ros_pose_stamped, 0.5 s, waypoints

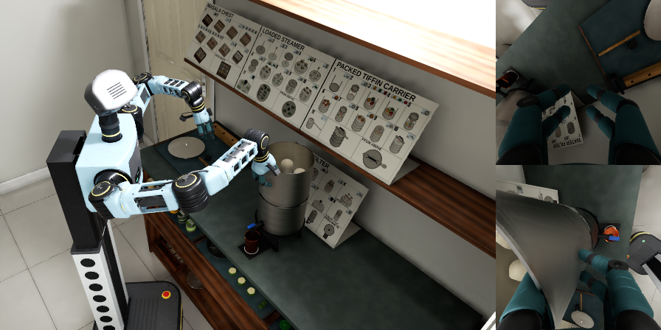R 603 -48 365, 27 16 -95, -80 -51 -32, 0, tips 18 -7 129, 19 7 131, -19 8 131, -19 -5 130. L 386 310 333, 30 0 -95, 0 100 0, 23, tips 18 20 131, 19 -19 131, -19 -20 131, -19 20 131. Base. Camera 383 -1148 1317, 10 78 -62, 99 -9 5
right_pose: {position: {x: 0.6027, y: -0.0484, z: 0.3646}, orientation: {x: -0.865, y: 0.476, z: -0.080, w: 0.139}}
right_gripper: {position: 0.0000}
right_thumb: {thumb_x: 0.0182, thumb_y: -0.0066, thumb_z: 0.1293}
right_index: {index_x: 0.0186, index_y: 0.0067, index_z: 0.1306}
right_middle: {middle_x: -0.0186, middle_y: 0.0079, middle_z: 0.1306}
right_ring: {ring_x: -0.0186, ring_y: -0.0051, ring_z: 0.1304}
left_pose: {position: {x: 0.3864, y: 0.3095, z: 0.3331}, orientation: {x: 0.002, y: 0.989, z: -0.002, w: 0.150}}
left_gripper: {position: 0.0229}
left_thumb: {thumb_x: 0.0182, thumb_y: 0.0197, thumb_z: 0.1310}
left_index: {index_x: 0.0186, index_y: -0.0194, index_z: 0.1311}
left_middle: {middle_x: -0.0186, middle_y: -0.0199, middle_z: 0.1312}
left_ring: {ring_x: -0.0186, ring_y: 0.0198, ring_z: 0.1309}
base: {forward: 0.0000, left: 0.0000, turn_left: 0.000}

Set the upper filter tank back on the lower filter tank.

right_pose: {position: {x: 0.6027, y: -0.0475, z: 0.3565}, orientation: {x: -0.861, y: 0.476, z: -0.083, w: 0.157}}
right_thumb: {thumb_x: 0.0185, thumb_y: 0.0193, thumb_z: 0.1114}
right_index: {index_x: 0.0196, index_y: -0.0342, index_z: 0.0956}
right_middle: {middle_x: -0.0186, middle_y: -0.0329, middle_z: 0.0966}
right_ring: {ring_x: -0.0186, ring_y: 0.0329, ring_z: 0.0972}
left_pose: {position: {x: 0.3848, y: 0.3098, z: 0.3339}, orientation: {x: 0.002, y: 0.988, z: -0.002, w: 0.151}}
left_gripper: {position: 0.0230}
left_thumb: {thumb_x: 0.0182, thumb_y: 0.0196, thumb_z: 0.1310}
left_index: {index_x: 0.0186, index_y: -0.0194, index_z: 0.1312}
left_middle: {middle_x: -0.0186, middle_y: -0.0206, middle_z: 0.1313}
left_ring: {ring_x: -0.0186, ring_y: 0.0195, ring_z: 0.1308}
base: {forward: 0.0000, left: -0.0001, turn_left: 0.001}
